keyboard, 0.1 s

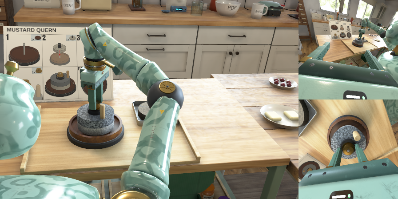R -141 470 870, 0 100 0, -25 0 -97, 42. L -547 324 387, 38 7 92, 92 4 -38, 110. Base. Camera 1457, 3 46 89, 100 -6 0

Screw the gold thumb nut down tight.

R> q11
